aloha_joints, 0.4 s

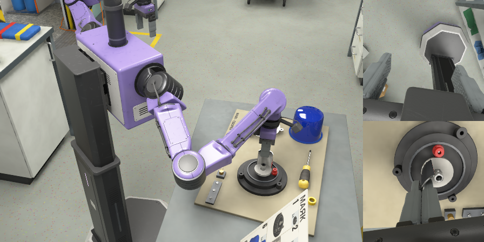R joints 129 123 63 126 25 138 3, 296 -498 958, -1 0 -100, -76 -65 1, 5. L joints 133 81 79 135 -12 -135 108, 323 275 1115, 0 0 -100, 0 -100 0, 94. Torso joints 753. Base. Camera -491 -1148 1864, 45 65 -61, 81 -59 -3
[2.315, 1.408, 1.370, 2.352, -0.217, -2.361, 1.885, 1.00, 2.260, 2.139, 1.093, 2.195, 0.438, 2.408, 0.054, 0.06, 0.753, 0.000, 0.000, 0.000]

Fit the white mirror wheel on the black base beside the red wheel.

[2.315, 1.408, 1.370, 2.352, -0.217, -2.361, 1.885, 1.00, 2.260, 2.139, 1.092, 2.195, 0.438, 2.408, 0.054, 0.22, 0.753, 0.000, 0.000, 0.000]
